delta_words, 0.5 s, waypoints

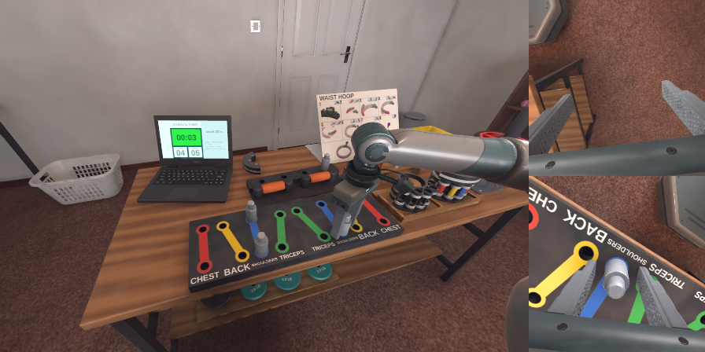R 220 451 375, 0 100 0, -78 0 -63, 60. L -642 277 96, 0 100 0, -96 0 -27, 128. Base. Head -15 36. Camera 500, 0 59 81, 100 0 0

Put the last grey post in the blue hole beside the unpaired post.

R right 1 up 28 cw 1 close 1 L right 0 tipaway 0 B500500500
